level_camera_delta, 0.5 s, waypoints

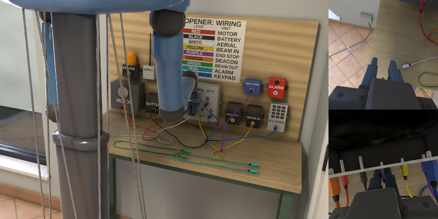R 162 594 1628, 16 90 41, 93 0 -36, 13. L -378 514 1586, 13 92 36, 94 0 -34, 27. Base. Camera 699, 1 34 94, 100 -3 0

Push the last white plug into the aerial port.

R500499499500500500511 L500500500
